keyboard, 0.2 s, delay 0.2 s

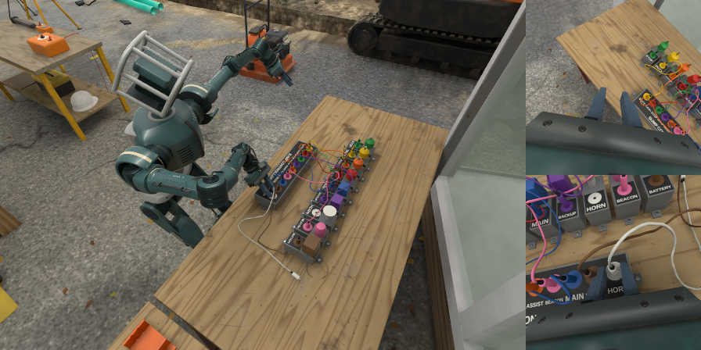R -6 913 738, 54 77 -35, -54 0 -84, 25. L 92 682 1200, 61 79 6, 10 -1 -99, 27. Base. Camera 988, -3 74 67, 100 4 0

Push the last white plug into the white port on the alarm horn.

R> a4 r11 w1 k1 q2
